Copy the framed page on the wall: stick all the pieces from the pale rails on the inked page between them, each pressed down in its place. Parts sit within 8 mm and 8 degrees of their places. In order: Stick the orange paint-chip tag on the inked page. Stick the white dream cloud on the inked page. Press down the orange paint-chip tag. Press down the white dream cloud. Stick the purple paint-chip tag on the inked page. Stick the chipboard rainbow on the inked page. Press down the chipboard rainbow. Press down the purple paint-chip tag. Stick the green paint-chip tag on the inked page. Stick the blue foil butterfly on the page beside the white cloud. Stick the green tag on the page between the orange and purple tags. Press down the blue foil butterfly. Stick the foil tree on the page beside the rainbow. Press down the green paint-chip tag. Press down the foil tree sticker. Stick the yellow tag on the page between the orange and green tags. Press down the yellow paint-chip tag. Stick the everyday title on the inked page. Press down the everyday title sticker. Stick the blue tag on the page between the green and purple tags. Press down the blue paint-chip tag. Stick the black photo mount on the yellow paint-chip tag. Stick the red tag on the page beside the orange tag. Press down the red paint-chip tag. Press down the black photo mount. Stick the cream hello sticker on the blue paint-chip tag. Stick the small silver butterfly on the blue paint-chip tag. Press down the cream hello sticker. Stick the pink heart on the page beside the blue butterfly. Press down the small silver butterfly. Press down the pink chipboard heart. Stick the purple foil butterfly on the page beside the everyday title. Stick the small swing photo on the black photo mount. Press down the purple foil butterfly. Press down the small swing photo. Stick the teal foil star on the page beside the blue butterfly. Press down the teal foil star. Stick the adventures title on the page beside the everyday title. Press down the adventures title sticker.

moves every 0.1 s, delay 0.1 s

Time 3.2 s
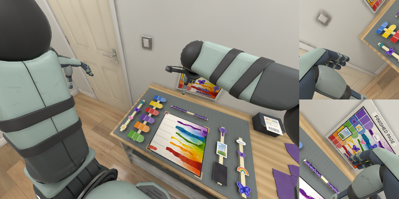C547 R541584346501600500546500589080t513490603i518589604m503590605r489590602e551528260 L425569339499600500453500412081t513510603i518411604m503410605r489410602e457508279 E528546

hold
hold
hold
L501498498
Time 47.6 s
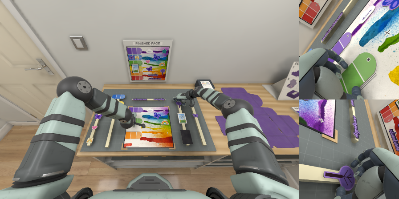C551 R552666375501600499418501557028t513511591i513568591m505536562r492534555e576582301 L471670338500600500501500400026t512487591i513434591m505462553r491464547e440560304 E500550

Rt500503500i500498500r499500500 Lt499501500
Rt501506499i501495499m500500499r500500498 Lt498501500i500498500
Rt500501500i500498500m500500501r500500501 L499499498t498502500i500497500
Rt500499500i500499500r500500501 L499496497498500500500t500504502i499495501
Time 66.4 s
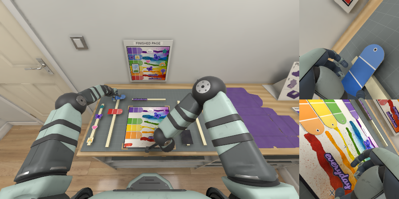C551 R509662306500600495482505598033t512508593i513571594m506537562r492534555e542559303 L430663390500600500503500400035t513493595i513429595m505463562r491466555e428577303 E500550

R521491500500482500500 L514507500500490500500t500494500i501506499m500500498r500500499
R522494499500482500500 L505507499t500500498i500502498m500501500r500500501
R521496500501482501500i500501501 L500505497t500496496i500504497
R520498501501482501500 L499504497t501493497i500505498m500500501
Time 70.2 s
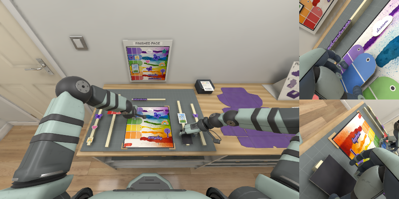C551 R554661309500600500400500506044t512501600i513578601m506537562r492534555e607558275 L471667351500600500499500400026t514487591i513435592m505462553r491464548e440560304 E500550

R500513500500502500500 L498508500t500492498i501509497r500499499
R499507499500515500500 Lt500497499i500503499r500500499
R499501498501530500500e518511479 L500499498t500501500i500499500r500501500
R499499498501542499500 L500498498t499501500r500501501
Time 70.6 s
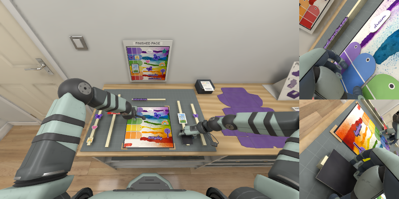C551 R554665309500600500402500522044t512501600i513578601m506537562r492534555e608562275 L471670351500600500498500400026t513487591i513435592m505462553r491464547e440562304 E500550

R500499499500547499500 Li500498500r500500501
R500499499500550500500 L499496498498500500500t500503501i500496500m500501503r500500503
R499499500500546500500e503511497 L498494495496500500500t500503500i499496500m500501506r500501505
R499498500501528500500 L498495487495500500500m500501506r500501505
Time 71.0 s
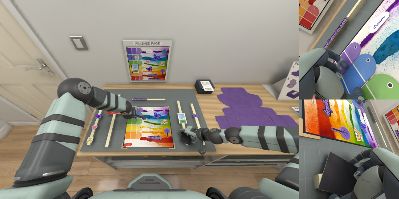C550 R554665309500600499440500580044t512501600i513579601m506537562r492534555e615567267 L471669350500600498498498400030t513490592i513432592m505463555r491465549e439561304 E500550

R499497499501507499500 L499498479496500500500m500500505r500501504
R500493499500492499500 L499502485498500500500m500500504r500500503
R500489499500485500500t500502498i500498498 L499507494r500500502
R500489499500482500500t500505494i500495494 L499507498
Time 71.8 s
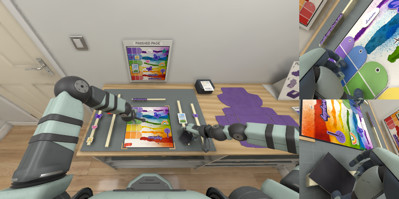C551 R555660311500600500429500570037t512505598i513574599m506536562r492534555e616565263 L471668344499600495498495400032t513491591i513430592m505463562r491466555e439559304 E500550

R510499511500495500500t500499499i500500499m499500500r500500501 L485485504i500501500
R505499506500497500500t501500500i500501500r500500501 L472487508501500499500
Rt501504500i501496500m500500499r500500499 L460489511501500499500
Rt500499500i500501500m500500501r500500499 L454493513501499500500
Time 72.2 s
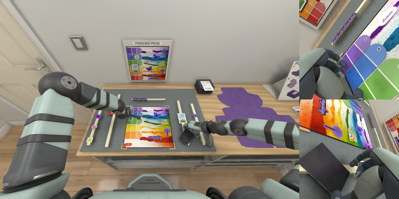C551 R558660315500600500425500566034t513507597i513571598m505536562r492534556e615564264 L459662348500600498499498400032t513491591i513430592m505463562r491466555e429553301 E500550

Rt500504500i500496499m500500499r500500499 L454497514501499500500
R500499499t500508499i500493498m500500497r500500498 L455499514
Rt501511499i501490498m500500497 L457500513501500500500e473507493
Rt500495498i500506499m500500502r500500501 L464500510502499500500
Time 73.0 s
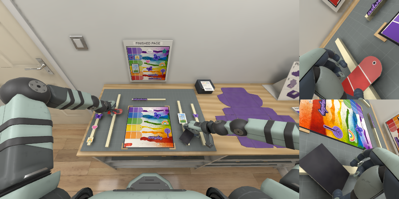C551 R559660315500600500425500566036t513506595i513573596m505536563r492534555e616564264 L433662356500600500501500400032t513491591i513431592m505463562r491466555e414555296 E500550

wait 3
L500500499
hold
L500500499
hold
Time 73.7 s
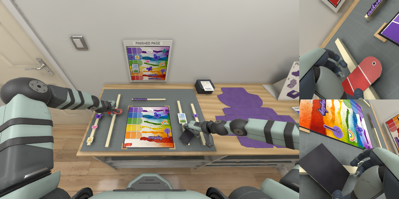C551 R559660315500600500425500566036t513506595i513573596m505536563r492534555e616564264 L434662356500600500501500400032t513491591i513431592m505463562r491466555e414555296 E500550

hold
R499505498500500499500
R498511497
R499511497499499499500
R500509498
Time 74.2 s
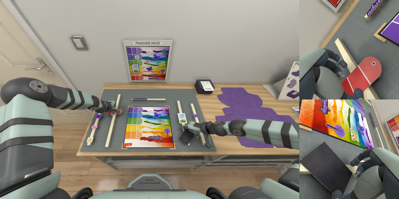C551 R558662315501600500425501566036t513506595i513573596m505536563r492534555e615565266 L434662356500600500501500400032t513491591i513431592m505463562r491466555e414555296 E500550

R500506499
R500504499
hold
hold
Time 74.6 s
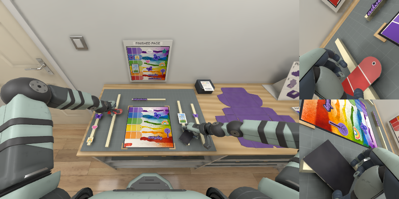C550 R558665315501600500424501565036t513506595i513572595m505536563r492534555e614566268 L434662356500600500501500400032t513491591i513431592m505463562r491466555e414555296 E500550

Rt500501500i500499500
Rt500505500i500495500m500500499r500500499
Rt500509500i500492499m500500497r500500497
Rt500507499i500493499
Rt500507499i501493499m500500497
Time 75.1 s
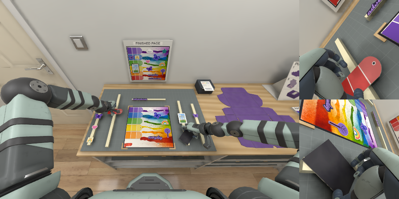C551 R558665315500600499424501565034t513507595i513571594m505536561r492534554e615566268 L434662356500600500501500400032t513491591i513431592m505463562r491466555e414555296 E500550

Rt500508499i501492499m500500497r500500498
R501500498t500509499i501491499r500500498
R501495498t500510499i501490499m501500497r500500498
R501494498
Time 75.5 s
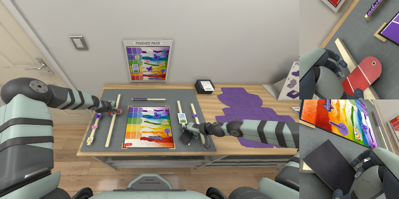C551 R558665315501600499424501565034t513507594i513571594m505537557r492534551e614565267 L434662356500600500501500400032t513491591i513431592m505463562r491466555e414555296 E500550

R500496498t500511499i501489498m500500497r500501498 L500499498
hold
hold
Ri502488498m500501499r500501498
L499503499
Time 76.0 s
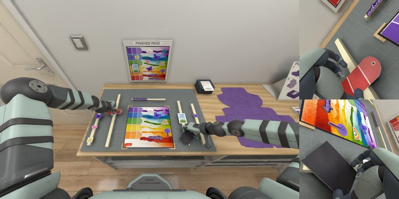C551 R559664314501600499424502565034t513507595i512571594m505537554r492535549e615565267 L434662356500600500501500400032t513491591i513431592m505463562r491466555e414555296 E500550

L499509499
L499512500
L500511500
Rt501512498m500500499 L500507499
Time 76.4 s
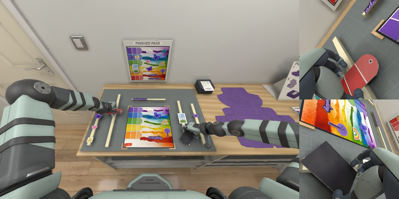C551 R559664314501600499424502565034t513507595i513570594m505537553r492536547e615565267 L434665356500600500501500400032t513491591i513431592m505463562r491466555e414557297 E500550

Lt499500500
R499499499 Lt500497499i500503500
L499503499t501494499i501506500
Lt502491500i501507500
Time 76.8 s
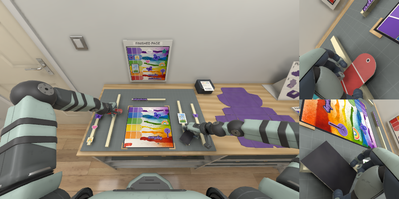C550 R558663315501600499424502565034t513507595i513570594m505537553r492536547e614565267 L434666357500600500501500400031t512491591i513431592m505463562r491466555e415559298 E500550

Lt501495500i501505500
Lt501500500i501505500
Lt500498499i500503499
Lt501494499i501506498m500500498r500500498
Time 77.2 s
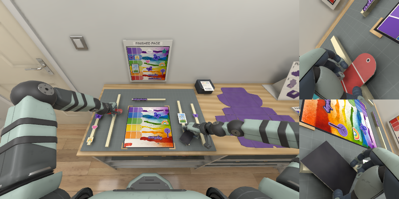C550 R558663315501600499424502565034t513507595i513570594m505537553r492536547e614565267 L434666357500600500501500400026t513488591i514435592m505463562r491466555e415559298 E500550

Lt501489498i501509497m500500497
Li502511497r500500498
Lm500500497r500500498
Lr500500498
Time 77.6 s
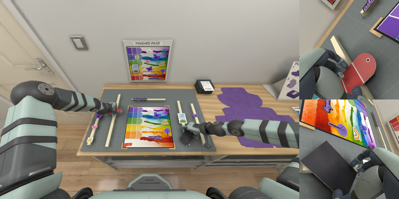C550 R558663315501600499424502565034t513507595i513570594m505537553r492536547e614565267 L434666357500600500501500400026t513487591i514435591m505463559r491466553e415559298 E500550

Li501511497m500500497r500500498
hold
Lm500500497r500500498
R495497501500498500500 L499500499
R486493502501494500500 L499496499
R473492505501491500500 L502491495m500499498r500499498
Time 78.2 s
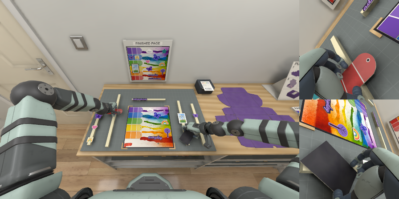C550 R558663315501600499423502564034t513507595i513570594m505537553r492536547e614564268 L434666357500600500501500400026t513487591i513435591m505463555r491466550e415559298 E500550

R459494508500489500500 L507488488
R450497509500489500500e468498540 L514489477
R447499509500490500500e466502538 L522494466
R447499508500490501500 L528497459r500499499
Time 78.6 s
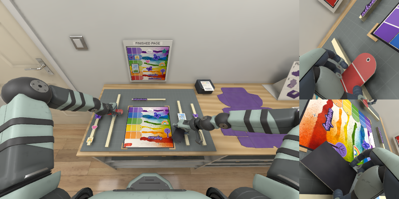C551 R542661318501600500414501552034t513507595i513570594m505537553r492536547e605562280 L437662351500600500501500400026t514487591i513435591m505462553r491465548e415554296 E500550

R447499509500490501500 L530498456
R447499509500489500500 L530499455
R448499509501489500500 L529500456
R449499510501490501500 L529500457e528505510
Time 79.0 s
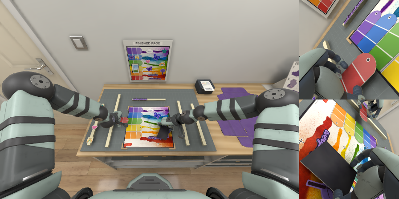C551 R518661322501600499407501537034t513507595i513570594m505537553r492536547e587562295 L450662333500600500501500400026t514487591i513435591m505462553r491464547e420550297 E500550

R448499510500490501500 L530500456
R448499510500490500500t502512498 L530503456
R449500509501490500500e455512512 L529507457
R449500509501490501500e455515509 L525509463
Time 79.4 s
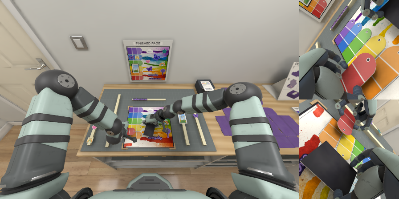C551 R495661327501600499403501522034t513507595i513570594m505537553r492536547e567564303 L463663314500600500500500400026t514487591i513435591m505462553r491464547e437553301 E500550

R449501509500490501500e455514505 L519509473t499490497
R455504508501489500500e457515502 L511507482
R469509505501489500500 L503503492
R482508503500492500500
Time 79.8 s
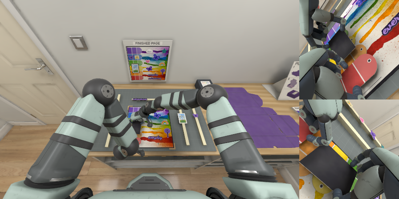C551 R473662331500600500400500506034t515507594i513570594m505537552r492536547e547570305 L471666302500600500500500400026t513487591i513434592m505462553r491464547e460561302 E500550

R494504501
hold
R502499499501500501500t499512499i500489497 L501499499
R501499499
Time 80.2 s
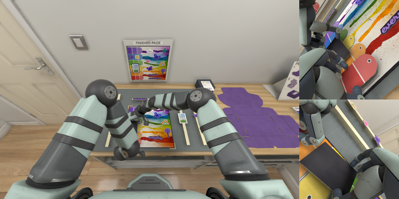C551 R469664332501600500400501499034t515507594i513570594m505537552r492536547e542573305 L472666302500600500500500400026t513487591i513434592m505462553r491464547e461561302 E500550

hold
hold
R500504499497504500500 L500503498500498500500
R500508498494507499500 L500506498500496500500
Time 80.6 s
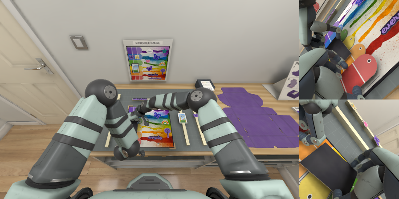C551 R469664332500600500400500499034t514507595i512570594m505537552r492536547e542573305 L472666302500600500500500400026t513487591i513434592m505462553r491464547e461561302 E500550

R501509498495505499500 L500508498
R501507499t500509499i501492498 L500507498t499493498i501509498
R500503499t500503500i501497500 Lt500498499i501503499
R500498499t500500501i500500501 Lt500501500i500499500
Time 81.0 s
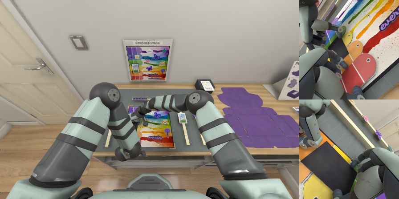C551 R469667331500600494400501506034t514507595i512570594m505537552r492536547e542576305 L471669302500600500504500400026t513487591i513434592m505462553r491464547e462565302 E500550

Rt500499501i500501501 L500499498t500501500
R501497499t500498502i499502502 Lt500501500
R502494497502500499500t500498502i500504503m500499503r500499502 L500496497498500500500t500502500i500497500m500500501r500500501
R506491493503500497500m500499506r500499504 L500494494496500500500t500503501i499496501m500501502r500501502
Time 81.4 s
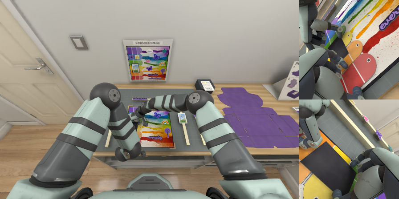C551 R469667331501600494400501506036t514506596i512571595m505537552r492536547e542576305 L471669302500600500504500400027t513488591i513434592m505462553r491464547e463565302 E500550

R516493484504500496500t499499501m500499507r500500505 L501495485495500500500t500503501m500501505r500501504
R524497478504500496500t499499500m500500505r500499505 L501497477496500500500m500500505r500502505
R518502484i500501500m500500504r500499504 L502502483498500500500m500500505r500501505
R508507493r500499503 L502508492m500500505r500501504
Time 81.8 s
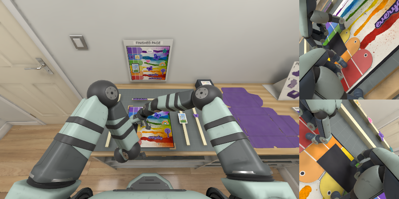C551 R476665326506600500400506506038t513504597i512574598m505536560r492535552e547569305 L472667296500600494504494400032t513491592i512430593m505463557r491465551e464562302 E500550

R501508499 L500508498
L499504499
R500497500500500501500 L499498498501500500500i500499501
R502490500500501502500t500502498i500499498 L498491498502500500500t500499499i500501501r500500501
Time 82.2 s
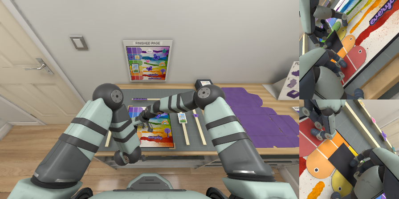C550 R477666325505600500400505506039t513504597i513574597m505536562r492534555e548569306 L472669295501600494504494400032t513491592i513431591m505463562r491466555e466565302 E500550

R507485501500507502500t500505495i500495494e515494500 L493485499502500501500t500496499i500505500
R516484502500514501500t501508494i501491494 L484484500502500501500t500496499e486488503
R529487504501518500500t501510496i501490497 L469487502
R538490507501518500500t501510498i501490499 L457490505501501500500t501496499i501504499
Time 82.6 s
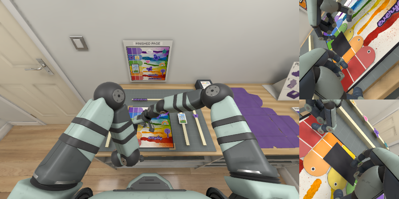C551 R480662325503600500401503517031t513509593i513569592m505536562r492534555e554567305 L468664295500600497504497400027t513488591i513434592m505463562r491466556e465562301 E500550

R534494507500514500500t500502499i500497500 L460493505t500499499i500502499e423485504
R527498506500510500500t500504499i501495499m500500499r500500499 L468498503t500496499i501505498m500500499r500500498e422486495
R524499504500509500500t500499500i500498500m500500501r500500501 L474500502t500499500i500501500m500500501r501500500e416490485
R525499503500509500500t500502500r500500501 L476499502t500501500i500501500r501500500e408496473
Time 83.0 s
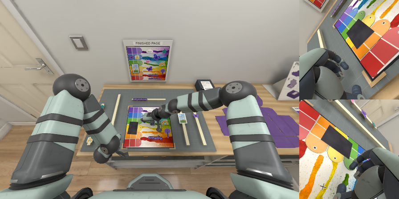C551 R495659329503600500407502538020t514516591i514561591m505536562r492534555e567563302 L452662297500600497503497400022t513485590i514438591m505463562r491466555e436556302 E500550

R525500503500509500500t500502500 L476498503501501500500t500497500i500504500m500500499r500500499e410501461
R524500504500509500500t500502499i500497499m500500499r500500499 L475499503t500499501i500499501m499500500r499500500e423505454
R524499504500509500500t500501500i500501500m500501500r500500499 L474499504501501500500t500497500i500502500m500500499e440505454
R529499505500510500500i500501500r499500500 L471499505t501500500i499497500m500500501r500500501e451502453
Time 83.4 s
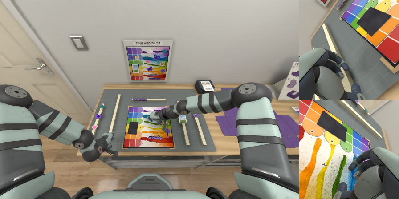C551 R506659331502600499414502550016t514519590i514558591m505536562r492534556e576563300 L441662299500600498503498400019t513483590i514441591m505463562r492466555e400556287 E500550

R538500508501514500500t501501500r500500501 L462499506501501500500i500498500e455503445
R545500509501517500500t500501500 L454499507t500501500e462503441
R548499509500518500500 L450499506502502500500e475497450
R548499508500518500500 L453500505e488492467
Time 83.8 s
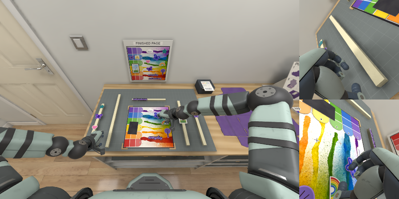C551 R522659334502600500426502567016t514519590i514559591m505537563r492534556e587562295 L424662302500600498503498400020t514483590i514438591m505463563r492466555e380558263 E500550

R548500509500518500500 L463500504
R548501510500518500500 L476500503
R550501510501518500500 L488500501
R548499510501517500500
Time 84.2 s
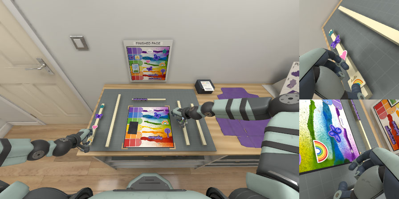C550 R542659339501600499447502585016t514520590i514559591m505537563r492534556e598562288 L407662305500600500501500400020t514483590i514438591m505463563r492466555e377554254 E500550

R547499509500517501500e518504483
R548500508500518500500e517505483
R547500508501518500500
R544501509501518500500
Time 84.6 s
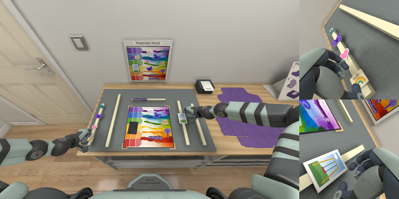C550 R563659344500600499471501596016t514520590i514559591m505537563r492534556e606564280 L406662305500600500501500400020t514483590i514438591m505463563r492466555e377554254 E500550

R533504506500517500500
R521506504500516500500
R509503502
hold
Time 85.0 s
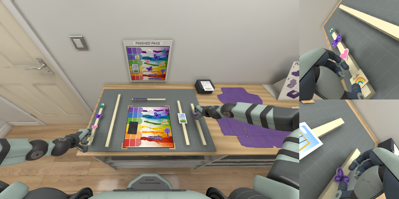C550 R578661347500600500497500600016t514520590i514559591m505537563r492534556e608565277 L406662305500600500501500400020t514483590i514438591m505463563r492466555e377554254 E500550

hold
L500506498
R500500498500501500500 L499512498
L499513499
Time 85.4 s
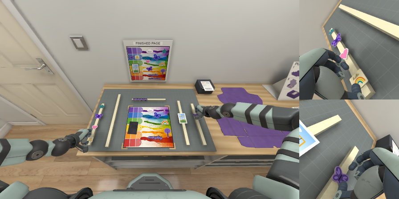C550 R579661347500600500499500600016t514520590i514559591m505537563r492534556e608565277 L406663304500600500501500400020t514483590i514438591m505463563r492466555e376555254 E500550

R499499499 L499509499
L500504499
hold
hold
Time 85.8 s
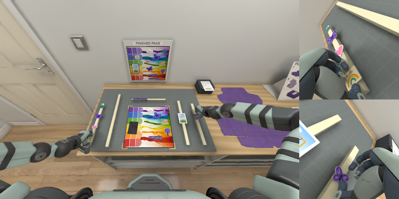C550 R579661347500600500500500600016t514520590i514559591m505537563r492534556e608565278 L406667305500600500501500400020t513483590i514438591m505463563r492466555e375560254 E500550

R500500500 Lt500498500i500501501
Lt501495500i501504501
L500502498t501492500i501508501
Lt500494501i500503501
Lt500497499i500502499m500500499r500500499
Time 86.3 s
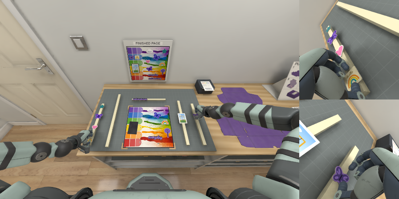C550 R579661347500600500500500600016t514520590i514559591m505537563r492534556e608565278 L406667305500600500501500400016t514481590i514441591m505463563r492466555e375560254 E500550

Lt501494498i501504498m500500497r500500497
L499502499t501493497i501507497
Lm500500497
Lt501491498i501509498m500500497r500500498
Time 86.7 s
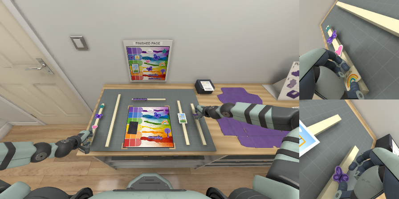C550 R579661347500600500500500600016t514520590i514559591m505537563r492534556e608565278 L406667305500600500501500400014t513480590i514442590m505463560r492466553e375560254 E500550

Lr500500498
Lm500500497r500500498
Lr500500498
hold
L499498499t502490497m500500498r500499498
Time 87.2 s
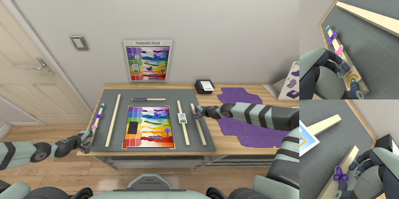C550 R579661347500600500500500600016t514520590i514559591m505537563r492534556e608565278 L406667305500600500501500400014t513480590i514442591m505463556r492466550e375560254 E500550

L501493500
L507489504e502493502
L516488509i502509496m500499498r500499499e504494509
L529491518e510499526
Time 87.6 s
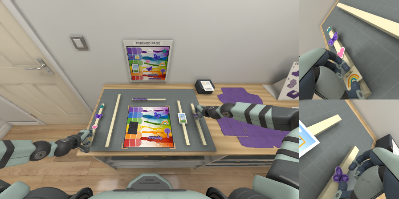C551 R579661347500600500500500600016t514520590i514559591m505537563r492534556e608565277 L408664305500600500501500400014t514479591i514442592m505463554r492465548e376558254 E500550

L539495526e522497547
L545498530e534495558
L547499531e542495558
L548499530e548495553
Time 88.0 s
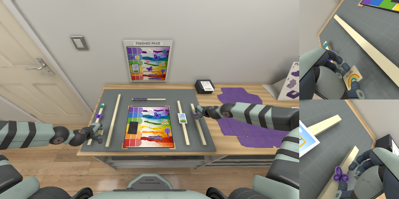C550 R579661347500600500500500600016t514520590i514559591m505537563r492534556e608565278 L423662316500600500501500400015t514479591i515442592m505462553r492465548e385556272 E500550

L547498528e550496545
L546498528e549500537
L544499529
L545500530
